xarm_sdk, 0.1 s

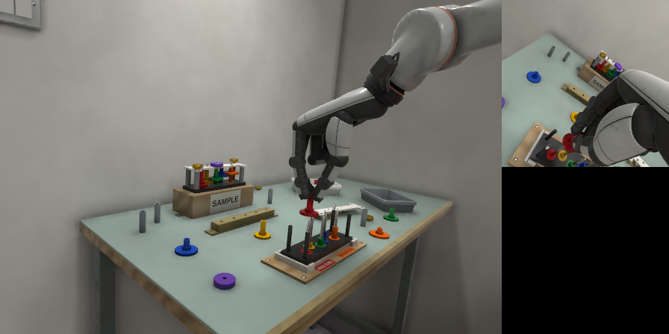R 433 312 941, 5 4 -100, 78 62 7, 0, tips 22 55 177, 34 75 178, 9 77 178, -14 58 86, -31 57 78. Base. Camera -83 515 1065, 97 -16 -17, -15 -99 7
arm.set_servo_cartesian([432.7, 312.3, 940.6, 176.2, -0.1, 128.1])
arm.set_gripper_position(0)
arm.move_thumb(21.8, 54.9, 176.9)
arm.move_index(33.7, 74.6, 178.5)
arm.move_middle(8.7, 76.9, 178.5)
arm.move_ring(-14.5, 58.2, 86.2)
arm.move_little(-30.5, 56.8, 78.1)
base.move(0.0, 0.0, 0.0)

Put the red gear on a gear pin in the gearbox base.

arm.set_servo_cartesian([429.5, 312.1, 936.8, 176.2, -0.2, 128.1])
arm.move_thumb(21.1, 59.3, 175.7)
arm.move_index(33.3, 73.0, 177.9)
arm.move_middle(8.6, 73.7, 177.1)
arm.move_ring(-14.3, 58.2, 86.5)
arm.move_little(-29.3, 56.8, 78.9)
base.move(0.1, 0.0, 0.0)
